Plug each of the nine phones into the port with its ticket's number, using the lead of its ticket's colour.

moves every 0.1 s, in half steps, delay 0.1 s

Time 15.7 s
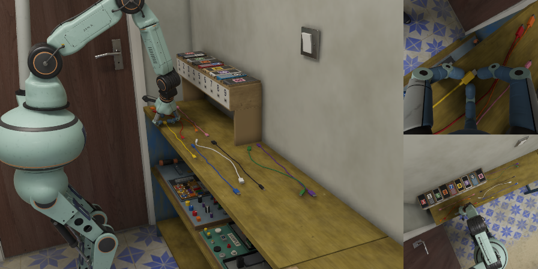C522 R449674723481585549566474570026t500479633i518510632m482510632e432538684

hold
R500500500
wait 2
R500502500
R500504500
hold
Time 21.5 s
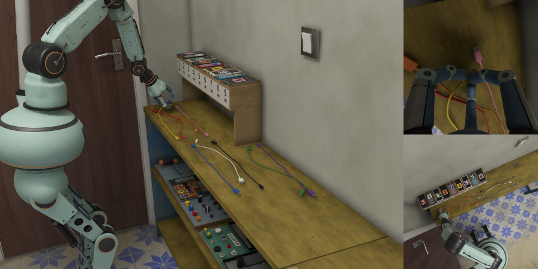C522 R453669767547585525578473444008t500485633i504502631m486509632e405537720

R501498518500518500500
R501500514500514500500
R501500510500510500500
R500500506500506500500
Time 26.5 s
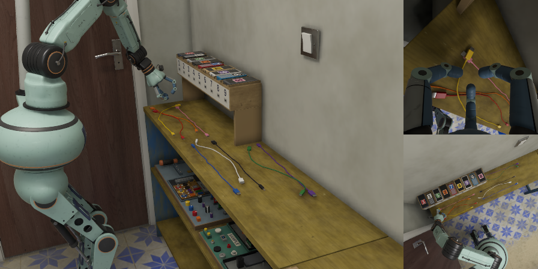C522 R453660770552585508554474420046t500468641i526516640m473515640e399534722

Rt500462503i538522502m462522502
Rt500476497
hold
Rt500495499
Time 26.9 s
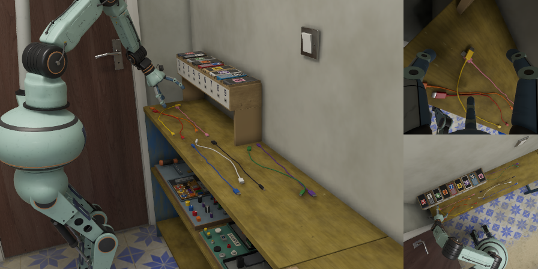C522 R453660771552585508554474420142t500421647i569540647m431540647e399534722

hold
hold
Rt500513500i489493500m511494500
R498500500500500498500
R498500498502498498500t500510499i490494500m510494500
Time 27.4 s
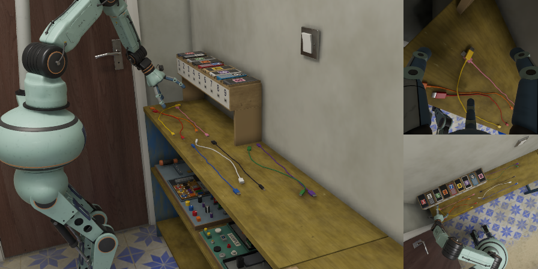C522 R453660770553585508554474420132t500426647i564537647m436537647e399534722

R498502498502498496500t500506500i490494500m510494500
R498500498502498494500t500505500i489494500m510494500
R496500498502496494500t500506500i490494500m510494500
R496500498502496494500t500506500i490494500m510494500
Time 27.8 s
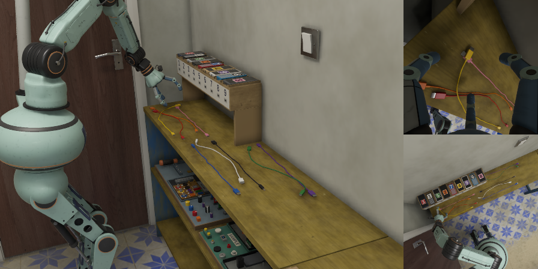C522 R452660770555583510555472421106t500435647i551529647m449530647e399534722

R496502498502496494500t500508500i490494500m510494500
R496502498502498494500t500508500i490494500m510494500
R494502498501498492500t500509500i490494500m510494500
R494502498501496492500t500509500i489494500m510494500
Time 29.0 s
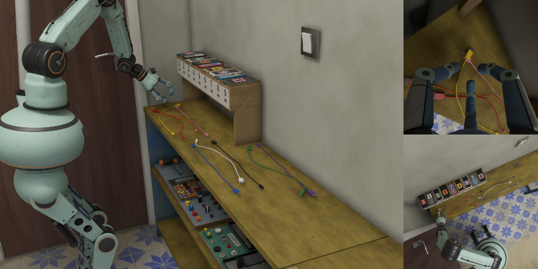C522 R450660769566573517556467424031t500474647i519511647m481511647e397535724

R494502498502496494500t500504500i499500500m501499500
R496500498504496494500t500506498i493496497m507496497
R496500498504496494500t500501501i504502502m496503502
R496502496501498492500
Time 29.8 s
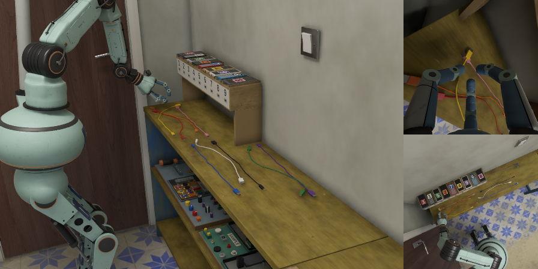C522 R448661768573565523556463426024t500480646i517510647m483510647e396537726

R496502498501496492500
R496502498501498492500
R496502496502498494500
R496502496502496494500
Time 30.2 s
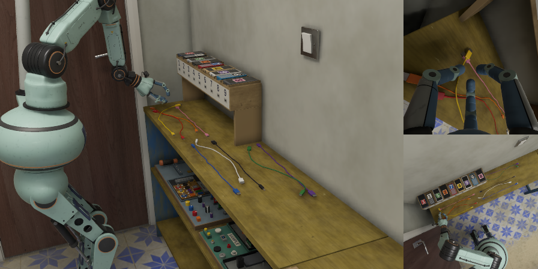C522 R447661767576560525556461427025t500480646i517510647m482510647e396539727

R496502498502496494500
R498502500502498494500
R498504500502498496500
R498506498
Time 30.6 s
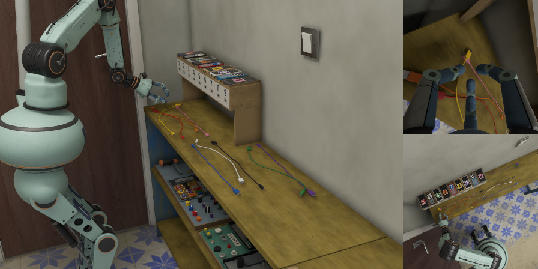C522 R447661767577557528556459428025t500480646i517510647m482510647e396540729

R500506498500500498500
R500508500
R500508500
R500508500
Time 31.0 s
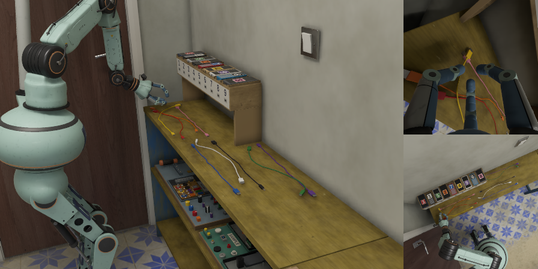C522 R447663767578556528556459428025t500480646i517510647m482510647e396542729

R500508500
R500508500
R500508500
R500506500
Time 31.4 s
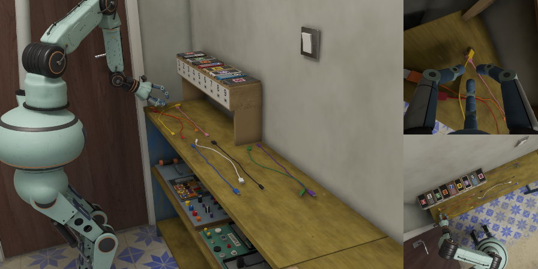C522 R447664767578556528556458428025t500480646i517510647m482510647e396544730

R500504500
hold
R500502500
hold
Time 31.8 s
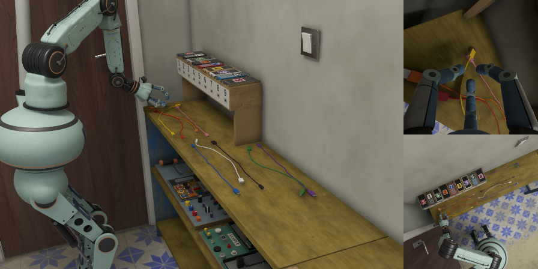C522 R447665767578556528556458428025t500480646i517510647m482510647e396544730

hold
hold
R508504505500494500500
R521508511500486500500
R531512514500480500500
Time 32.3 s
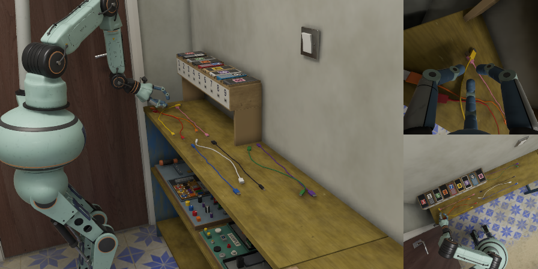C522 R448666768577556532559458431025t500480646i517510647m482510647e398545730

R537516518500478500500
R533518516500482500500
R527516512500488500500
R517512509
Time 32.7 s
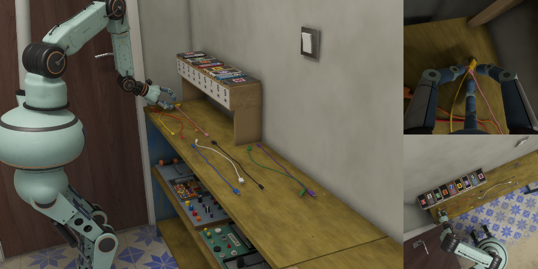C522 R455670772572556541567458439025t500480646i517510647m482510647e405549727

R508508503
R502504502
hold
hold
hold
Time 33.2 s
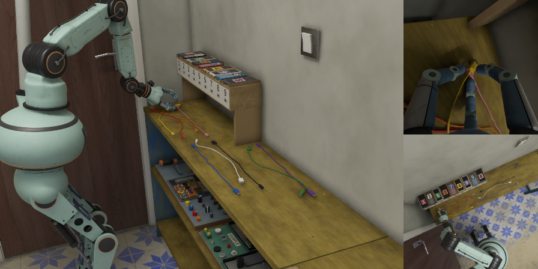C522 R456671772572556542568458439025t500480646i517510647m482510647e406550727

R502502502t500505500i496498500m504498500
R504506504
R504506502t500505500i495497500m504498500
R502506500t500505500i495497500m505497500
R500506500t500505500i495497500
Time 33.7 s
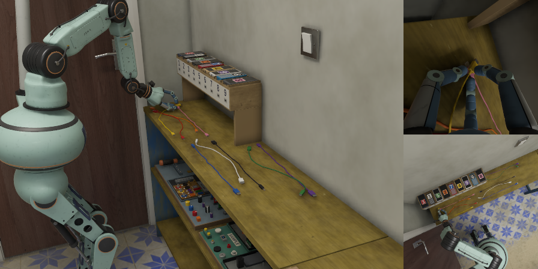C522 R457672773572556542568458439014t500486647i512507647m487508647e406551727

Rt500505500i495497500m505497500
R500502500t500505500i495497500m505497500
Rt500505500i495497500m505497500
Rt500505500i499499500m501499500
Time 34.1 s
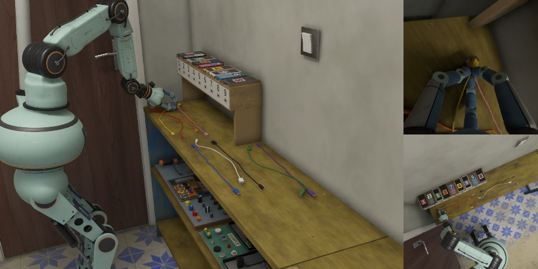C522 R457672773572556542568458439004t500491647i508505648m491505648e406552728

R500502500t500506500i499500499
Rt500507499m500499499
Rt500504498i495497498m504497498
Rt500506496i491494495m508493495
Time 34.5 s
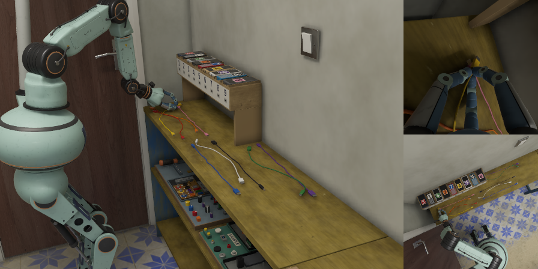C522 R457672773572556542568458439003t500494648i509506648m491508648e406552728

Ri492494496m507493496
Rt500507496i490494495m509493495
R500500500t500508496i489493494m510493495
R500498500
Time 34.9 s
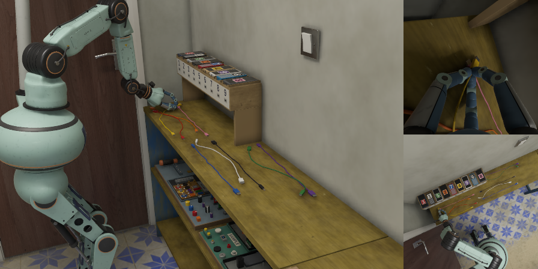C522 R457672773572556542568458439001t500494648i508505648m492506647e406552728

R500494500
R500488500
R500476500
R500464500
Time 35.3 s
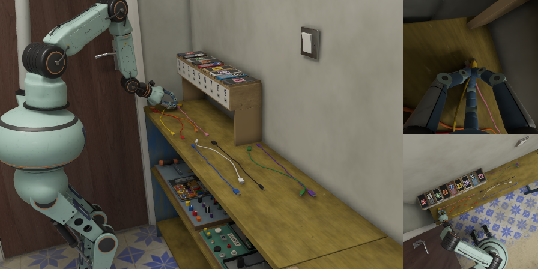C522 R457669773572556542568458439000t500494648i506504647m493505647e406549727

R500456500i492495495
R500458500
R500472500
hold
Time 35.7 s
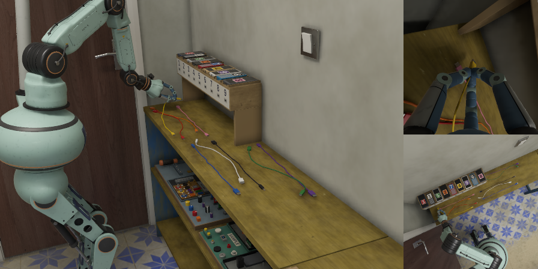C522 R457661773572556542568459439000t500494648i505504647m493505647e404542724

hold
hold
R498496498
R494490498
R490482497
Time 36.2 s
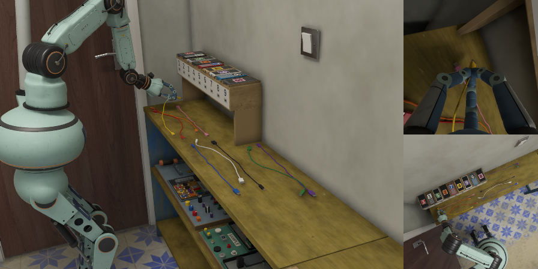C522 R457661773572556542568458439000t500494648i505504647m493505647e403541724

R484474495
R481462491
R479450489500504502500
R477434489500506502500
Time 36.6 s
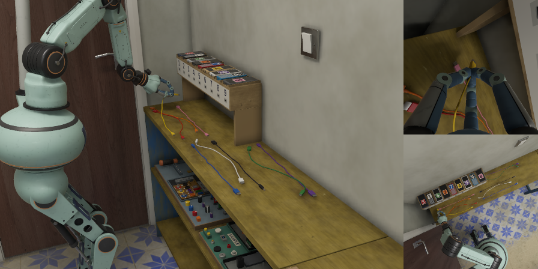C522 R453654771572556541568459439000t500494648i505504647m493505647e400533721

R473420492500506502500
R475412490498508502500
R477404491498508504500
R481400491498510504500
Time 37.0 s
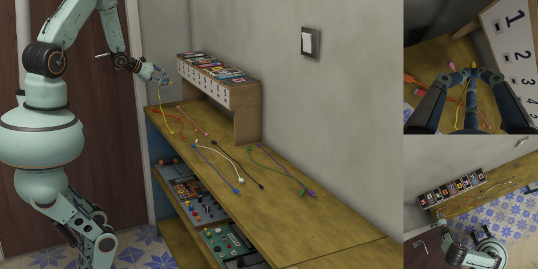C522 R448636769573558537565459436000t500494648i505504647m493505647e391518711

R486396493498510504500
R488396495498510504500
R490398495498512504500
R490398495498512504500
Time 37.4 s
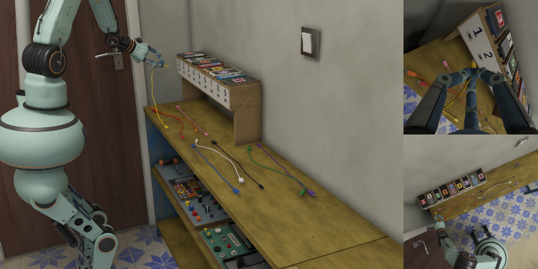C522 R445614768573560532562461432000t500494648i505504647m493505647e381504697

R490398495498510504500
R489400493498510504500
R488400495498510504500
R486402493498510502500
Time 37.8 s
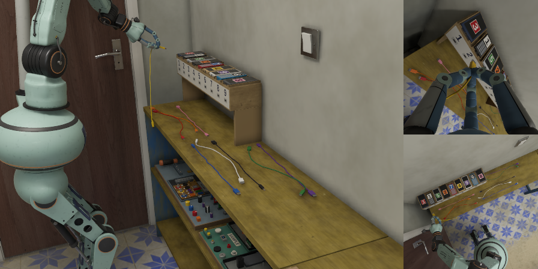C522 R442592766574563526558462427000t500494648i505504647m493505647e374497684

R483408491498510502500
R483416491498510504500
R486428493498508504500
R488442495
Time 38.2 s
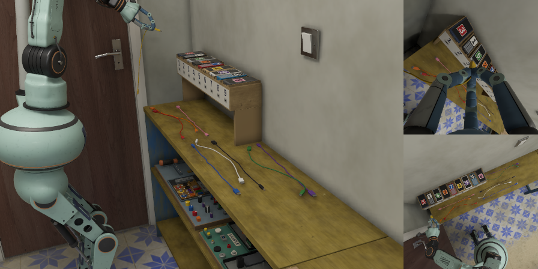C522 R439573764573565520553463424000t500494648i505504647m493505647e370494675

R488456495498504500500
R490470495
R492482497500502500500
R496492498
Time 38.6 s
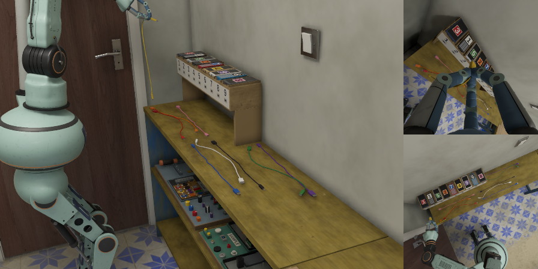C522 R436564763574565518552462423000t500494648i505504647m493505647e369493672

R498498500
hold
hold
hold
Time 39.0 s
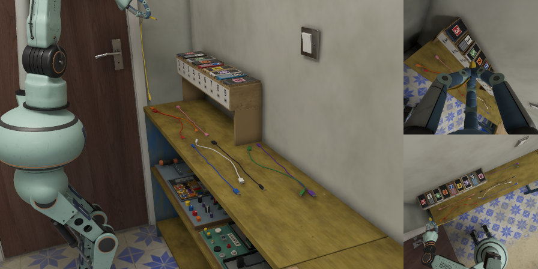C522 R436564763574565518552463423000t500494648i505504647m493505647e369493672

hold
B496496500
B489490500
B480483500
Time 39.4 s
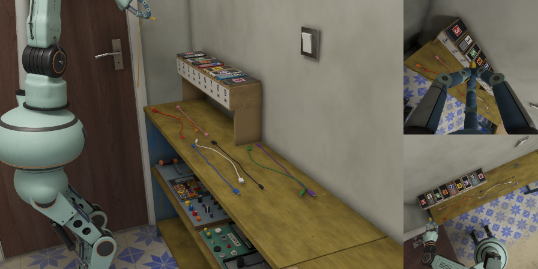C522 R436564763574565518552462423000t500494648i505504647m493505647e368493670

B472477500
B467472501
B463469501
B460466500
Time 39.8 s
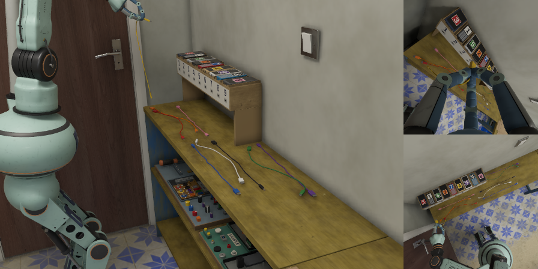C522 R428564748574565518552462423000t500494648i505504647m493505647e360493654

B460466500
B462467500
B465470500
B469474500
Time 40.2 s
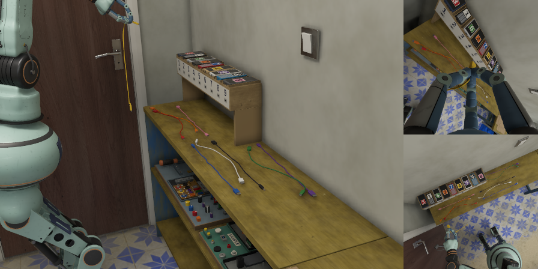C522 R419563726574565518552463423000t500494648i505503647m493505647e351493633

B475479501
B482485501
B490492500
hold
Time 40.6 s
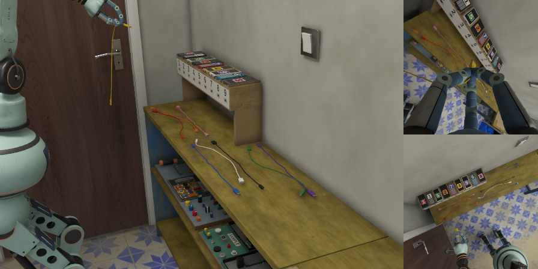C522 R413563715574565518552463423000t500494648i505504647m493505647e347493624

hold
hold
hold
hold
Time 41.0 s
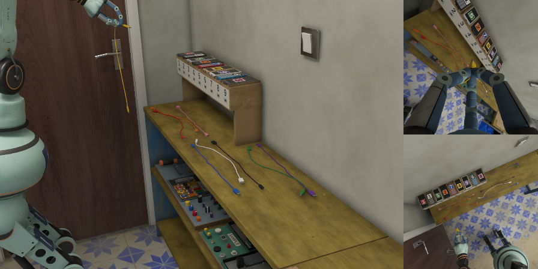C522 R414564715574565518552463423000t500494648i505503647m493505647e347493624

hold
hold
hold
R508500501
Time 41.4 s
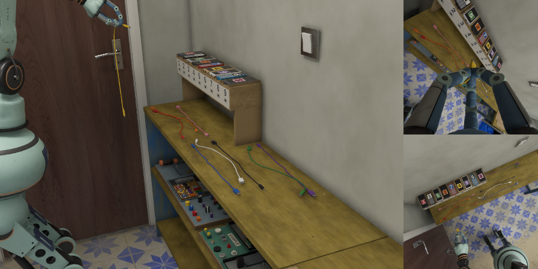C522 R414564715574565518552463423000t500494648i505503647m493505647e347493624

R516502505
R529504510
R541506515
R547510517500500498500
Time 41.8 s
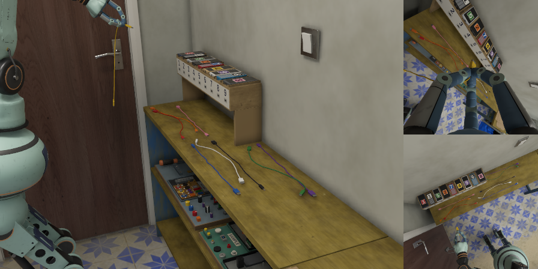C522 R418564717573565518552463423000t500494648i505504647m493505647e349494627

R551514517502500496500
R551522517502500494500
R545528517504500494500
R539536515503500492500
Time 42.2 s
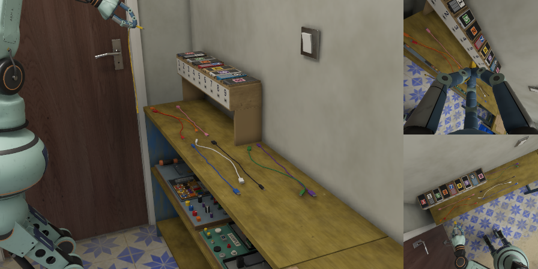C522 R429568720575563518551462423000t500494648i505503647m493505647e353497634

R529542510505500488500
R516548505505500486500
R504552502505500484500
R498556500507500484500
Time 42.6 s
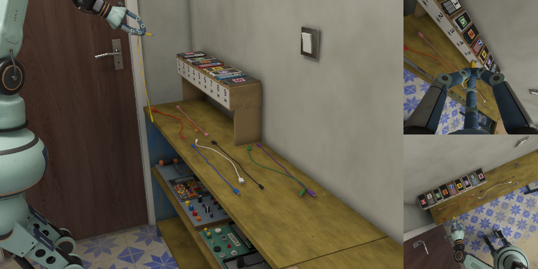C522 R435577722581556520547460421000t500494648i505503647m493505647e356499640

R496560500507500484500
R496566500507500482500
R498570500507500480500
R502570502509500481500
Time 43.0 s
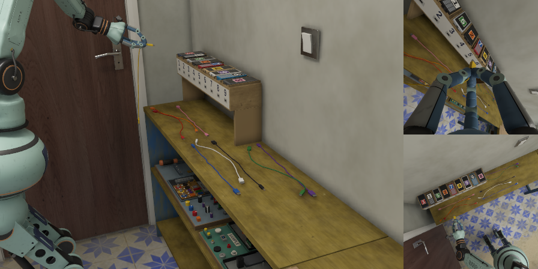C522 R434591722587543522541458419000t500494648i505503647m494505647e359505649

R508572503507500484500
R518572507505500486500
R527572510505500488500
R537572516505500490500
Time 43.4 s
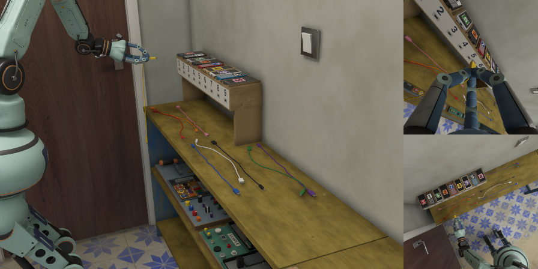C522 R437606723592532524536457417000t500494648i505503647m494505647e365515662

R545568519503500492500
R553562519502500494500
R557554520
R560548522
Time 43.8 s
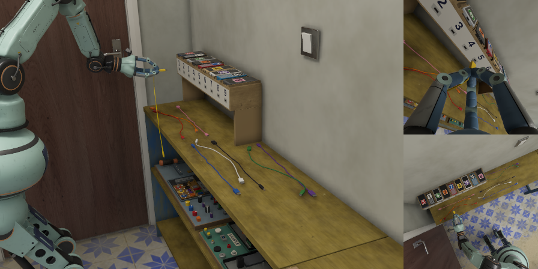C522 R448620727593526524534457416000t500494648i505503647m494505647e374529672

R557540520
R553532519500498500500
R547524519
R539518515
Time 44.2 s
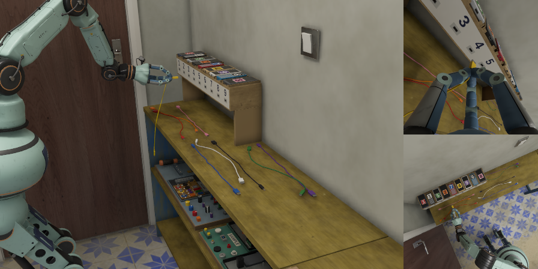C522 R460628731593526525534457416000t500494648i505503647m494505647e381539674

R533512512
R527506510
R520504507
R514502505
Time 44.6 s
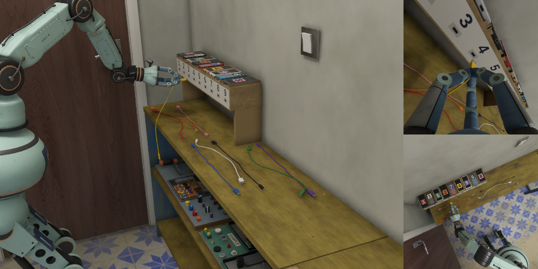C522 R467631734593526525534457417000t500494648i505503647m494505647e384543675

R508502503
hold
hold
R500500500
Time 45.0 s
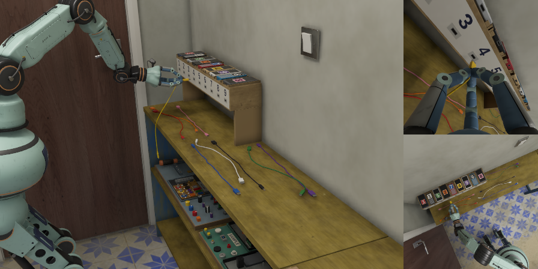C522 R468631735593526525534457417000t500494648i505503647m494505647e384544675

hold
hold
hold
hold
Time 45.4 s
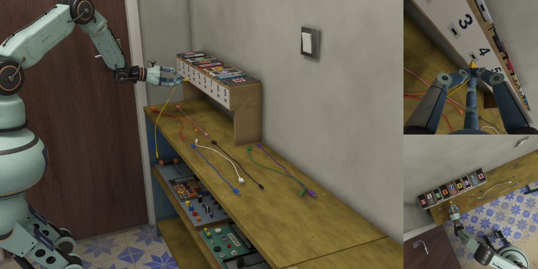C522 R468631735593526525534457417000t500494648i505503647m494505647e384544675

hold
hold
hold
hold
